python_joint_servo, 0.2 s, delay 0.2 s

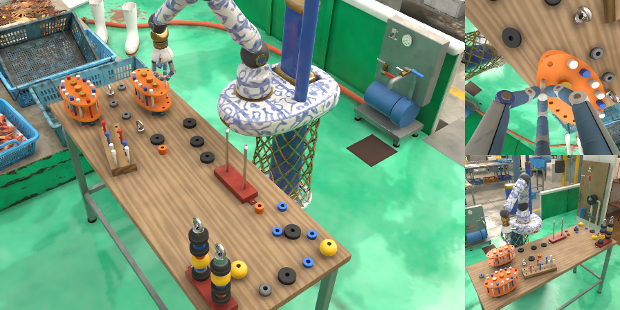R joints 9 27 -48 120 26 44 -8, 301 -296 186, -3 -2 -100, 41 -91 0, 9, tips 0 -12 145, 11 6 146, -11 6 146. Torso joints 578. Base. Camera 1098 1300 1326, -44 -60 -67, -82 58 1
arm.servo_j([0.162, 0.479, -0.836, 2.098, 0.457, 0.771, -0.135])
arm.gripper.move(0.009)
arm.move_thumb(0.000, -0.012, 0.145)
arm.move_index(0.011, 0.006, 0.146)
arm.move_middle(-0.011, 0.006, 0.146)
torso.move(0.578)
base.move(0.000, 0.000, 0.000)

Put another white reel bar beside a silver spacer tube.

arm.servo_j([0.240, 0.553, -0.747, 2.125, 0.547, 0.672, -0.210])
arm.gripper.move(0.019)
arm.move_thumb(0.000, 0.009, 0.133)
arm.move_index(-0.017, -0.008, 0.125)
arm.move_middle(0.016, -0.010, 0.124)
